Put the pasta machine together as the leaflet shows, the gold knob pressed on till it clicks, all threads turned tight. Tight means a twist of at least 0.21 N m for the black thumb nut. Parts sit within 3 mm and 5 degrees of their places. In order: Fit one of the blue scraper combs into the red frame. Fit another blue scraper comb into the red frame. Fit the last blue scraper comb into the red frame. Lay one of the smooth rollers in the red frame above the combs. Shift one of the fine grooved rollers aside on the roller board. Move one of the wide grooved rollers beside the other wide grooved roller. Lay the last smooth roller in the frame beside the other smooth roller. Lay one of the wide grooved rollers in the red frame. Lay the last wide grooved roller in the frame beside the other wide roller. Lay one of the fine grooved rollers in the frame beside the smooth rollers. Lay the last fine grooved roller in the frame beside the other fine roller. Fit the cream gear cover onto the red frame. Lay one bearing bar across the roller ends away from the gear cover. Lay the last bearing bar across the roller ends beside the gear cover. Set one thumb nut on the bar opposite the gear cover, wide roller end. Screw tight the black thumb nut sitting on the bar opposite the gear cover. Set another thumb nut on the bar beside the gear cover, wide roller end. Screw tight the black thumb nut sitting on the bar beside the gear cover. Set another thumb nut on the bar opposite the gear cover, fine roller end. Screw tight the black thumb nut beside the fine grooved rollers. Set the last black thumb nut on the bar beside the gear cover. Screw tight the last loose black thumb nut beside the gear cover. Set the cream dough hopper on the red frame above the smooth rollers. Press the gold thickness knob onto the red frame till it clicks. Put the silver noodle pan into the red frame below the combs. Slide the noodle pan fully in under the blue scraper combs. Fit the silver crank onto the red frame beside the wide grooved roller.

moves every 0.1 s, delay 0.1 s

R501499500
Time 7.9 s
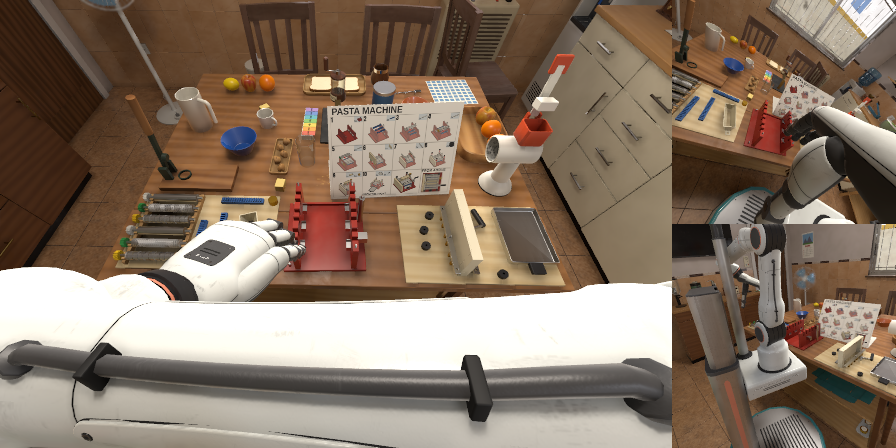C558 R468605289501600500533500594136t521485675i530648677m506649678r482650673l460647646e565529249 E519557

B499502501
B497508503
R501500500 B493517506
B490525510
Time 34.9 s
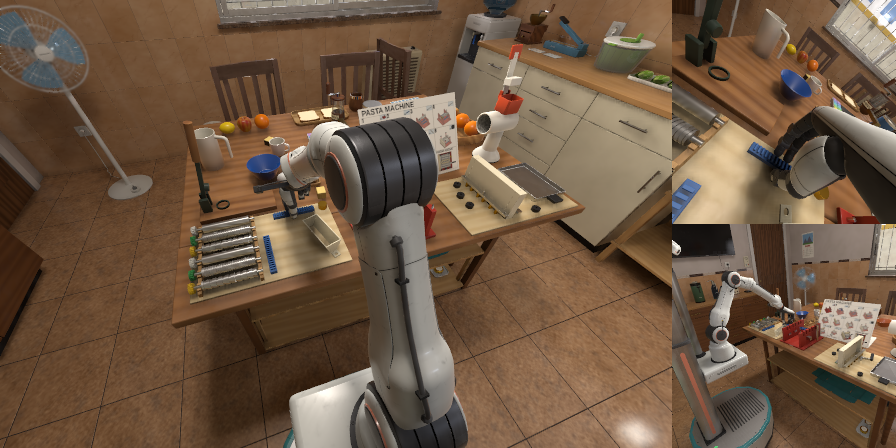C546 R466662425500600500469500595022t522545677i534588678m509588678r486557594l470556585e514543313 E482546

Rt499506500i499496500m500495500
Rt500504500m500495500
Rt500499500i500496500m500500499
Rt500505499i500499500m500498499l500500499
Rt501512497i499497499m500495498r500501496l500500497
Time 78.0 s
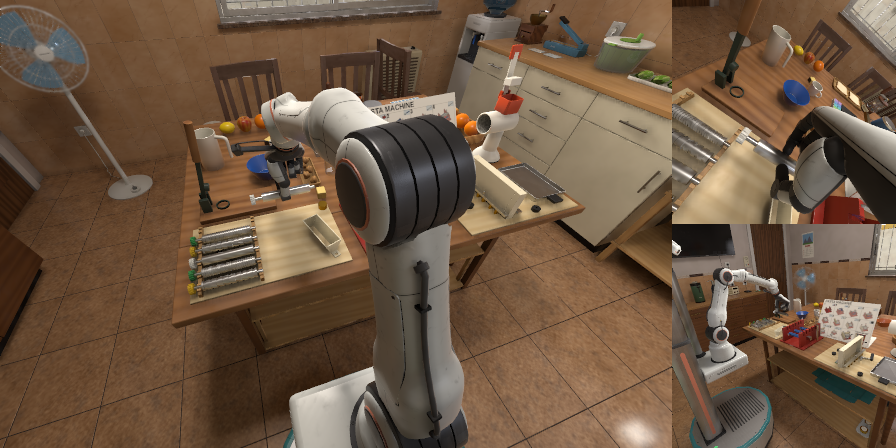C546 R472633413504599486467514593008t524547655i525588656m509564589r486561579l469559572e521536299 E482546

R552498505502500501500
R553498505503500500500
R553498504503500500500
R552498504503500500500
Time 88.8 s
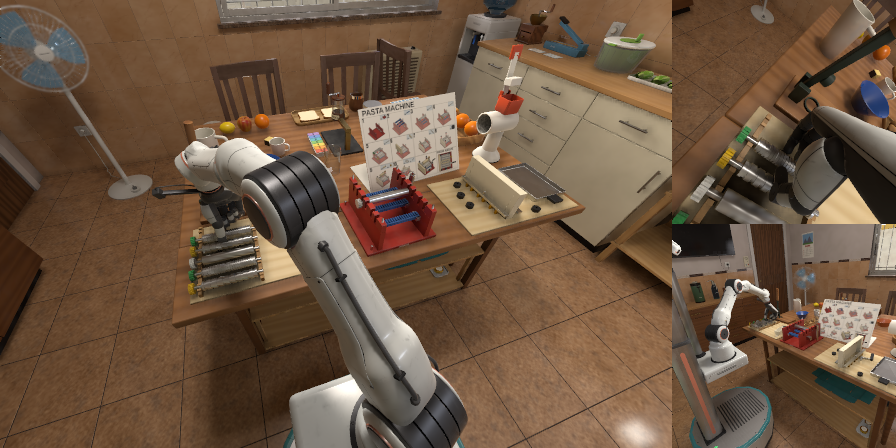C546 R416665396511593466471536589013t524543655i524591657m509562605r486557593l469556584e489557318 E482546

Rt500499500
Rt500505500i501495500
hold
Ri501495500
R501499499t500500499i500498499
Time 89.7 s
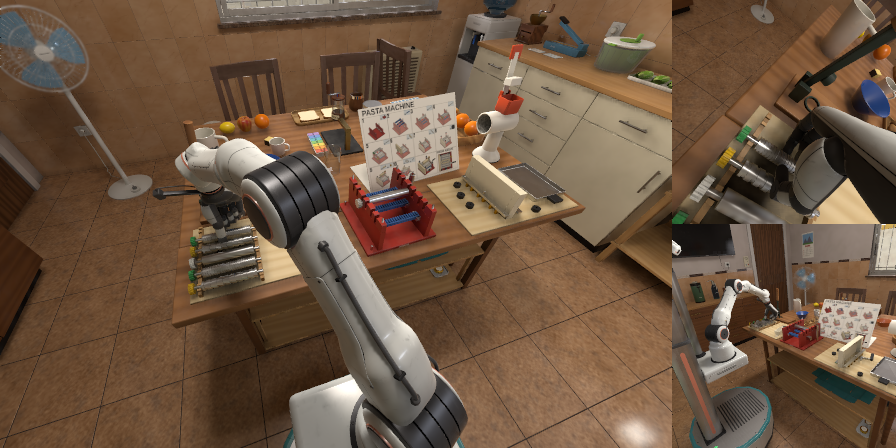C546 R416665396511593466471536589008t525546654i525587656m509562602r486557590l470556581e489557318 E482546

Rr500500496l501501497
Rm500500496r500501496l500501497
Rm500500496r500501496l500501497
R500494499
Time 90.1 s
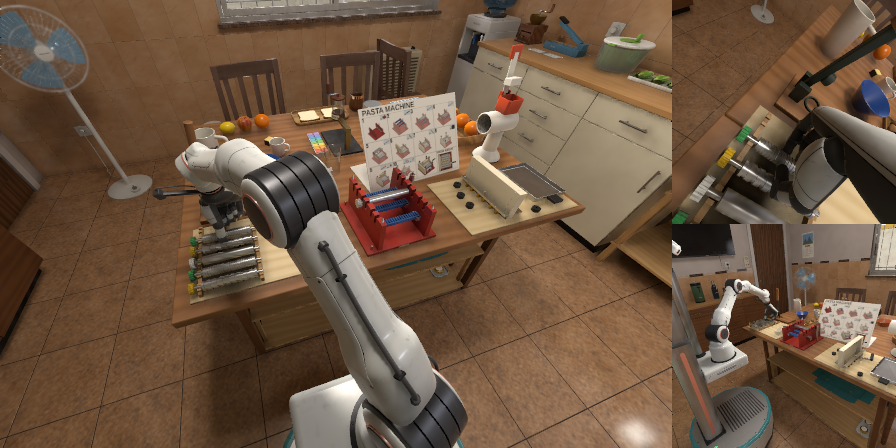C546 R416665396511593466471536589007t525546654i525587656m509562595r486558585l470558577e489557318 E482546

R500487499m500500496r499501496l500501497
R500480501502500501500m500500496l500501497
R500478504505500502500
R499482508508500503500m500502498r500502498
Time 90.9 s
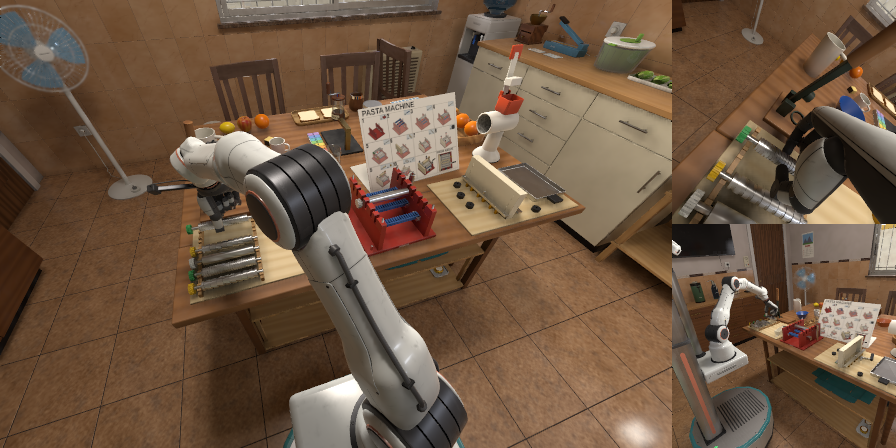C546 R414657403504599488469513594008t524546654i526587656m509564590r486560580l469559573e493550312 E482546

R498500509511500504500
R498499506508500503500
hold
hold
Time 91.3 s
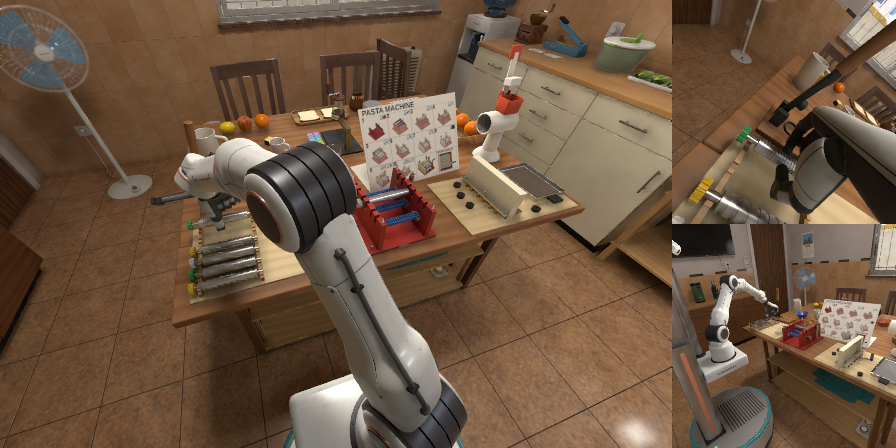C546 R412657407500600499468501595008t524546654i526587656m509564590r486560580l469559573e494549310 E482546

hold
hold
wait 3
R501505500501500499500
R501511500
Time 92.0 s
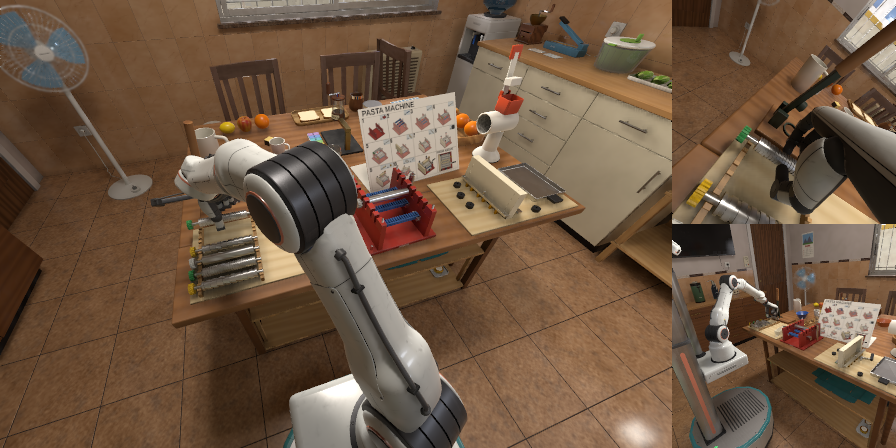C546 R412657407500600500469500595008t524546654i526587656m509564590r486560580l469559573e493549310 E482546

R501514499501500499500
R502512500
R501509500
R501506500
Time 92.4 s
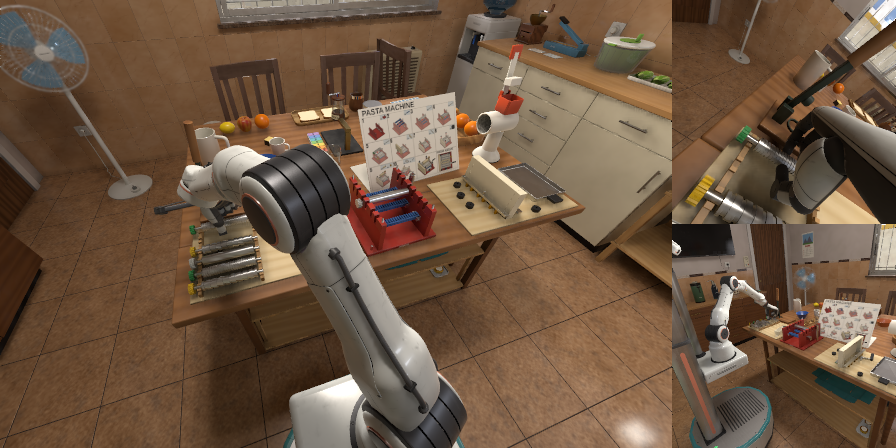C546 R412664407502600501469500595008t525546654i526587656m509564590r486560580l469559573e492551312 E482546

R501503499
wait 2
R502501499t501505498i501494498
Rt500500501i500499500
Rt500499500i500501500
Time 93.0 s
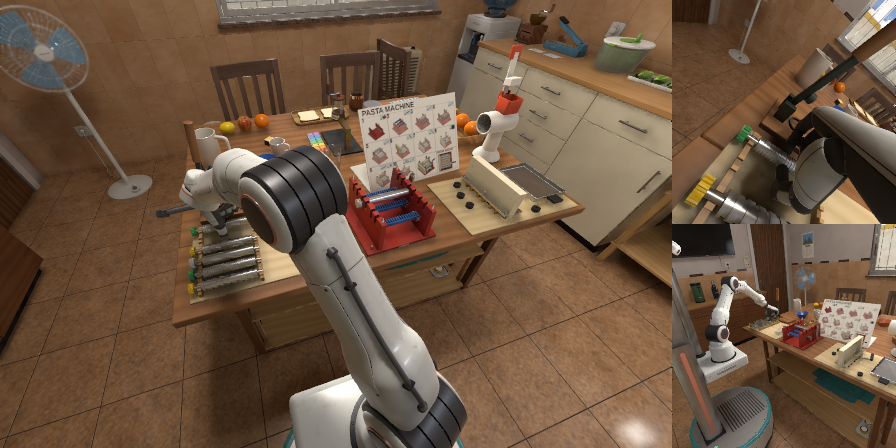C546 R412665407501600501469499595009t525545654i526588657m509564590r486560580l469559573e491551312 E482546

Rt500498500i500502500
Rt500498500i500502500
hold
Rt500499500
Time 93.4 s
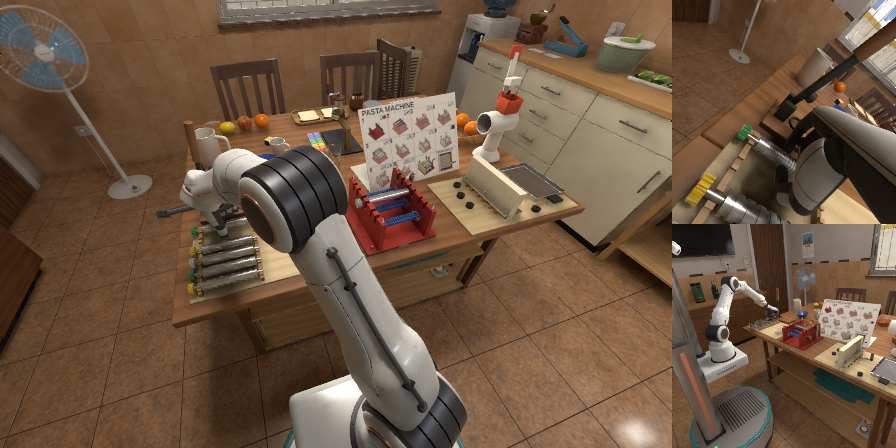C546 R413666407502600501469500595012t525543654i525590657m509564590r486560580l469559573e491551312 E482546

hold
Ri500500499
hold
hold
hold
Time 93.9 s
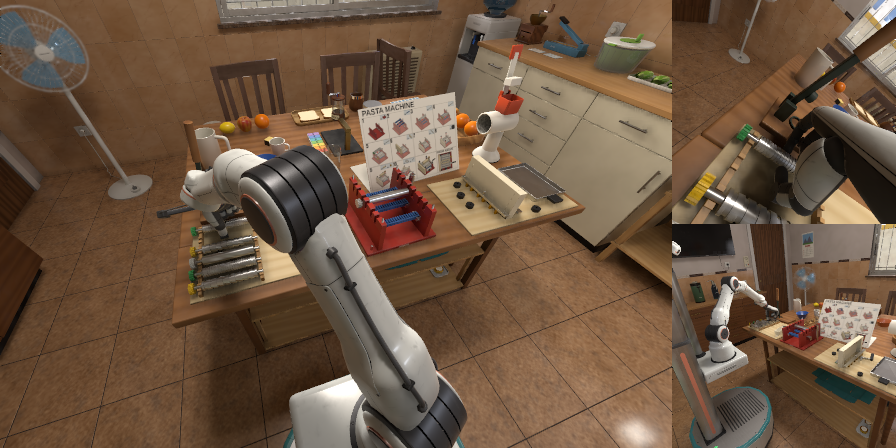C546 R413666407502600501469500595013t524543654i525591656m509564590r486560580l469559573e491551312 E482546

R500492500
R500484500
R501476499m500499502r501499502l500499502
R502473497498500500500i499501501m500499508r501498506l500498505
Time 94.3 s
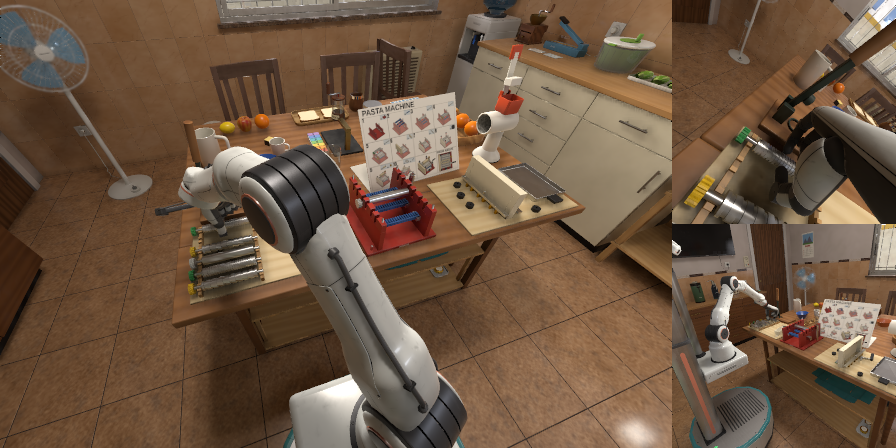C546 R412660407502600501469500595013t524543654i525590656m509564590r486560580l469559573e493550310 E482546

R506476488494500499500m500499508r500498505l500498504
R510483479489500497500t500499500m499500509r499498509l501498507
R512489473486500496500m499499508r499499507l501499506
R512494472484500495500r499500506l501499506
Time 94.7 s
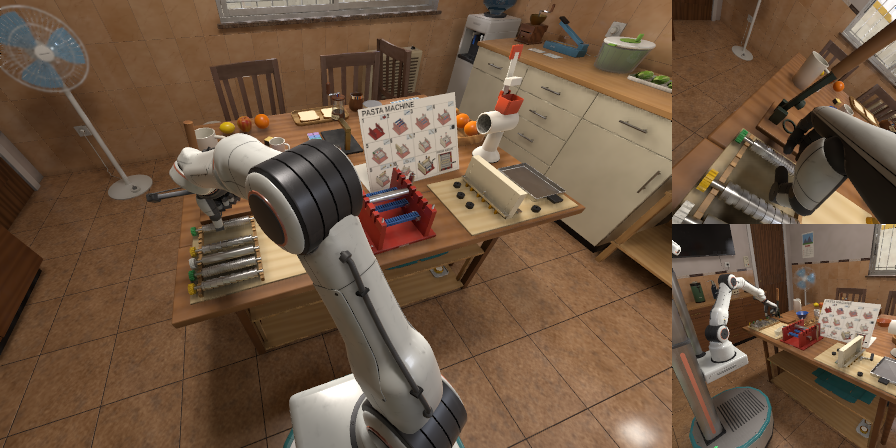C546 R415653400504599490469511594014t524542654i524591657m509562600r486557589l469556580e496547308 E482546

R512499473484500495500m500500503r500500503
R510505477486500496500m500500502r500500502
R507512485
R503515494497500499500
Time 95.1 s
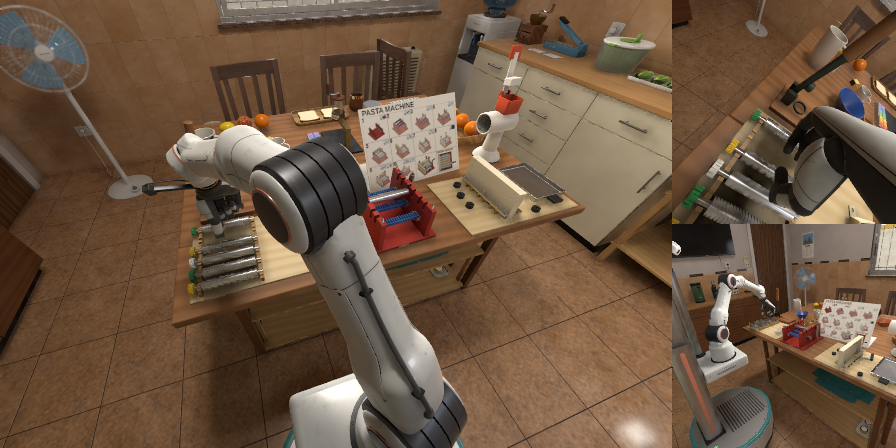C546 R420653389510595470471531590014t524541654i524592657m509561605r486557593l470556584e496547309 E482546

R501510498
R501503499499500500500
hold
hold
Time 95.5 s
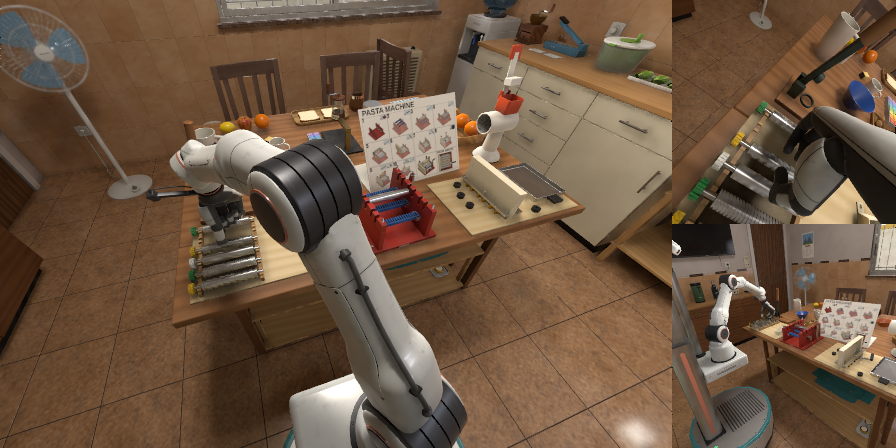C546 R420657388510594469471533590014t524541654i524592657m509561605r486557594l470556584e495548309 E482546

hold
R499505498
R498510497
R499512496
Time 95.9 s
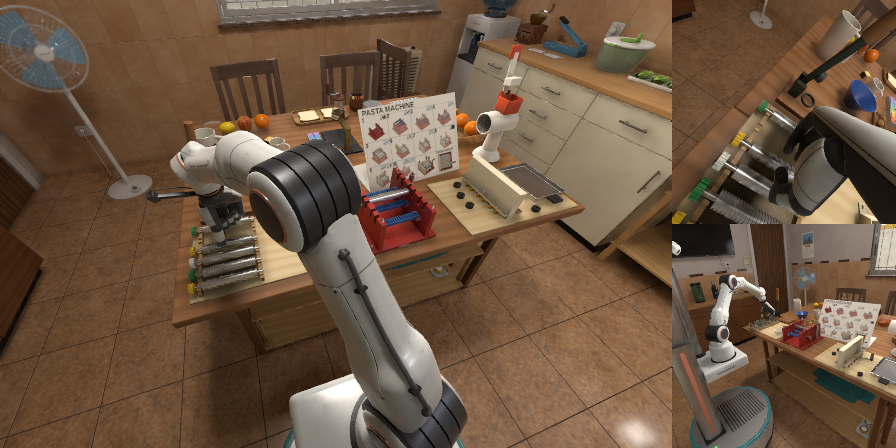C546 R419660387510594469471533590014t524541654i524592657m509561605r486557594l470556584e494549310 E482546

R500510496
R501510496
R502509496
hold
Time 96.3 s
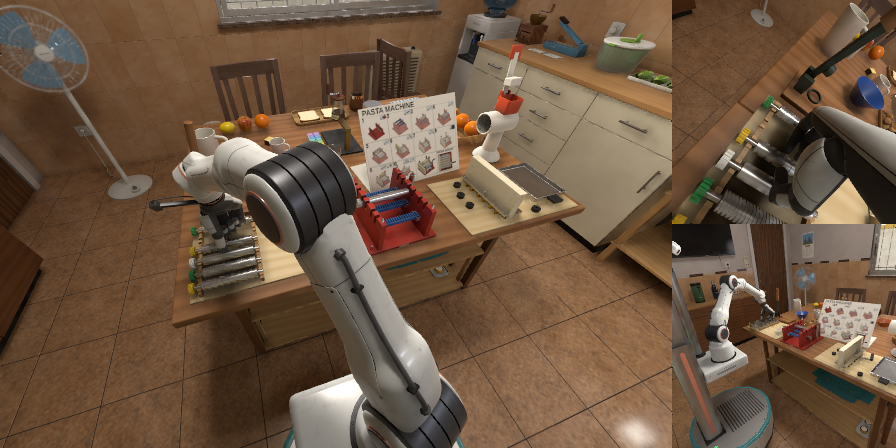C546 R419664386510595469470532590014t524541654i524591657m509561605r486557594l470556584e494549310 E482546

hold
hold
Rt500503501i500497500
Rt500505501i501495500
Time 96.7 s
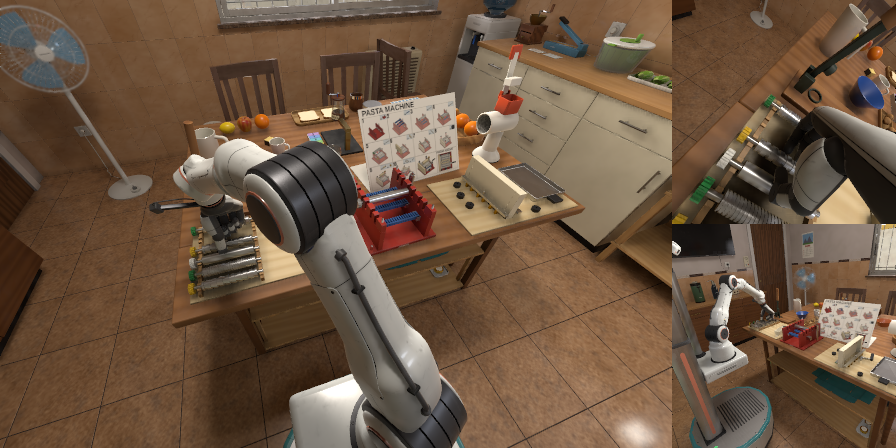C546 R419664386510595470470532590013t524542654i524591657m509561605r486557594l470556584e494549310 E482546

Ri501494500
Rt500503500i500499500
R501501499t500502498i500496498m500501499r500500499l500500499
Rt500506496i501492495m500500496r500500496l500500496
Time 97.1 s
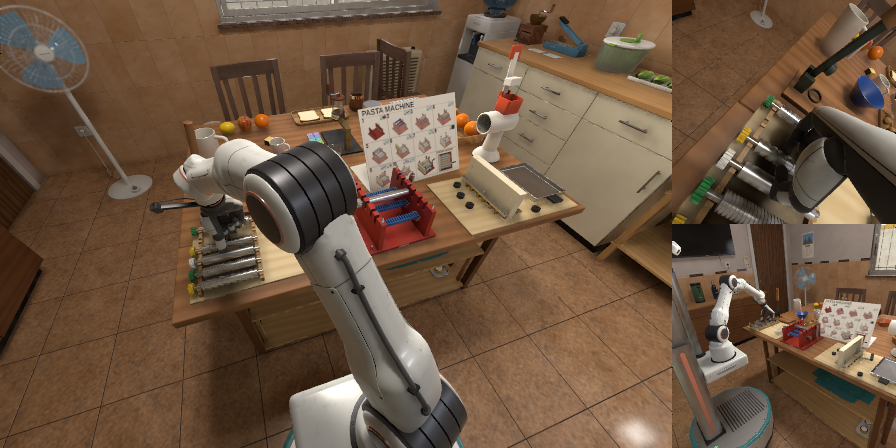C546 R419664386510595469470532590008t524545655i525588657m509561605r486557593l470556584e494549310 E482546

R502501499t501510495i502488494m500500495l501501496
Rm500500495r500500496l501501496
Rt501511496i502489496m500500495r500500496l501501496
Rm500500496r500500496
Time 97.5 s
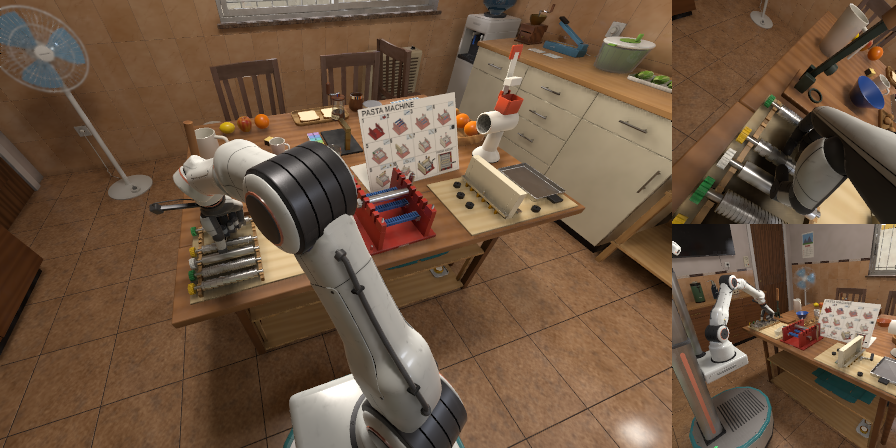C546 R419664386510595470470532590007t525546654i525586656m509562598r486557588l470557579e494549310 E482546

Rm500500496r500501496l500501497
R502499499i502489495m500500496r500501496l500501497
R502492499m500500496r500501496l500501497
R502483498m500501496r500501496l500501497
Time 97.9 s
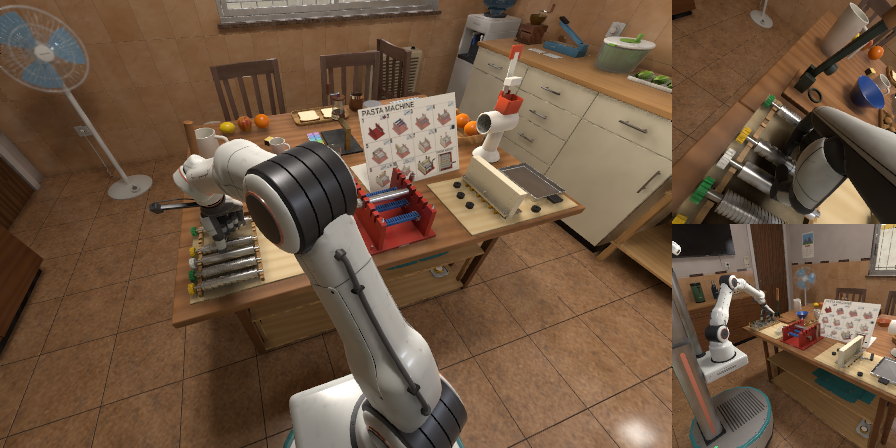C546 R419664385510595469471533590007t525546654i525586657m509562593r486558583l470558575e494549310 E482546

R502476493502500501500
R503475485505500502500m500502498r499502498l500501498
R506480470509500503500
R508486458513500504500
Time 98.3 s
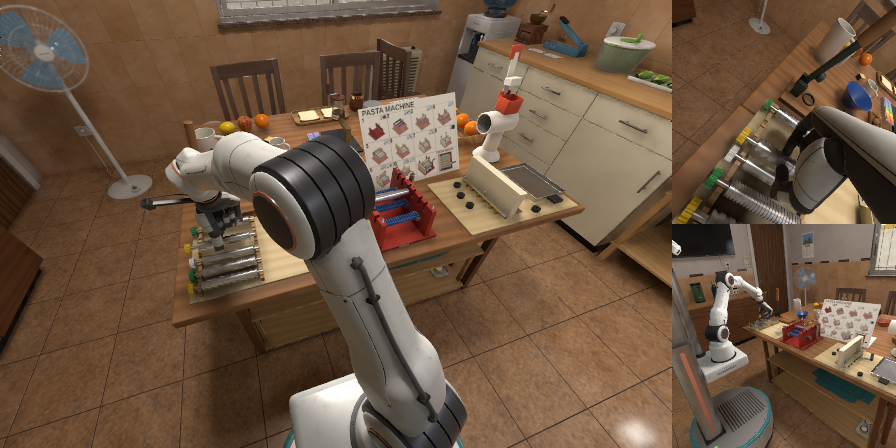C546 R420655379507597476470525592008t524546654i525586657m509564590r486560580l469559572e500542300 E482546

R509493454514500505500m500500499r500502499
R508497456513499504500
R506499464510499503500
R504499476507500503500
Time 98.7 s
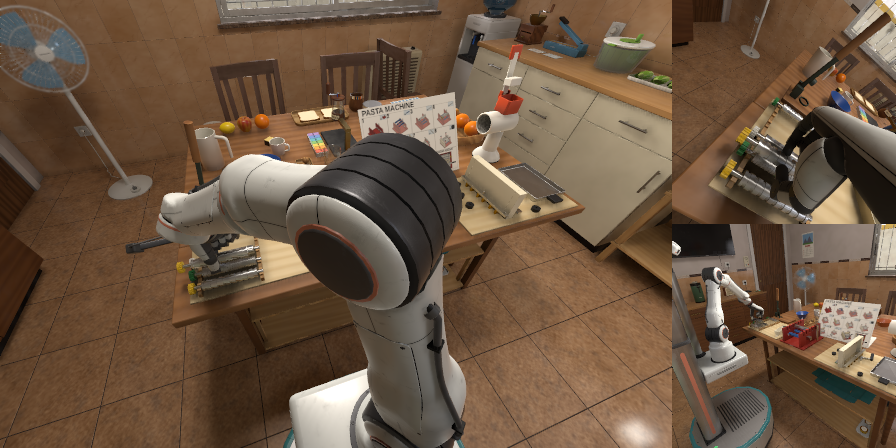C546 R423653362501600497468503595008t524546654i525586657m509564589r486561579l469559572e512534285 E482546

R503500488
hold
hold
hold
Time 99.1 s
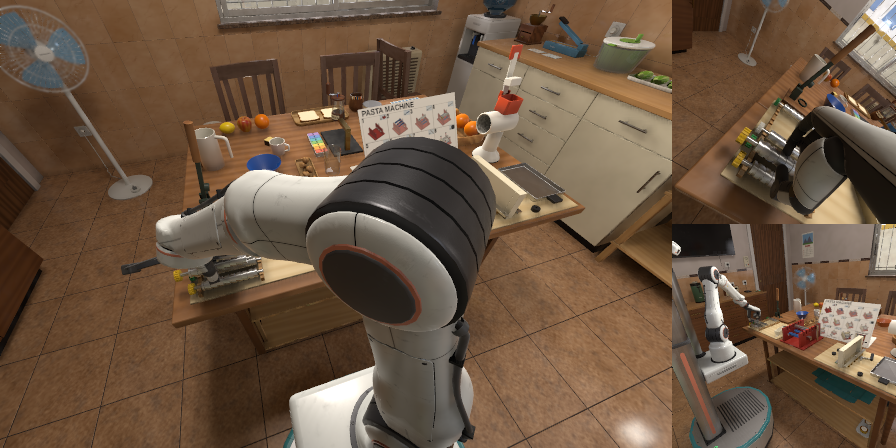C546 R423653359499600500468500595008t524546654i525586657m509564589r486561579l469559572e514533283 E482546

hold
hold
hold
R501504501501500500500
